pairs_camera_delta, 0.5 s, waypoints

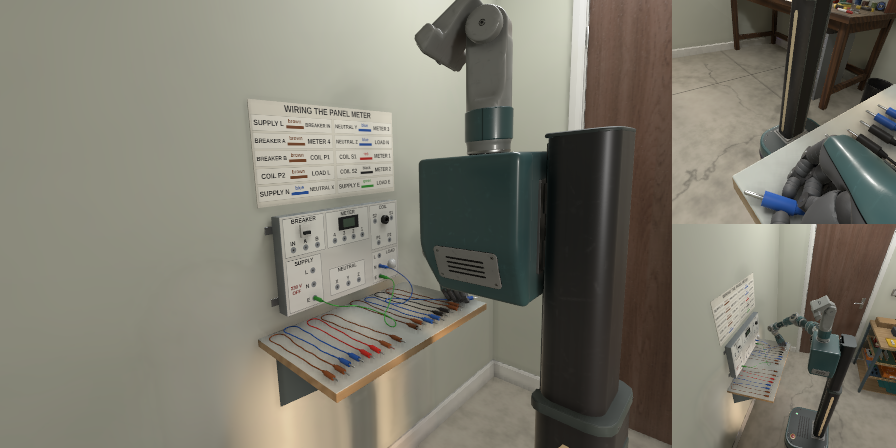R 463 273 1204, 53 85 -1, -27 16 -95, 5, tips 18 32 106, 18 60 107, 6 43 74, -10 40 66, -21 39 59. Base. Camera 474, -6 -99 -15

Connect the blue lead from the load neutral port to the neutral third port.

position x=+1 y=+3 z=+0 rotation rx=-0.1 ry=+0.0 rz=-0.1 grip=-5 thumb thumb_x=+1 thumb_y=+12 thumb_z=-5 index index_x=+2 index_y=-12 index_z=-5 middle middle_x=+0 middle_y=+0 middle_z=-3 ring ring_x=+0 ring_y=+0 ring_z=-2 little little_x=+0 little_y=+0 little_z=-2 | base forward=+0 left=+0 turn_left=+0.0
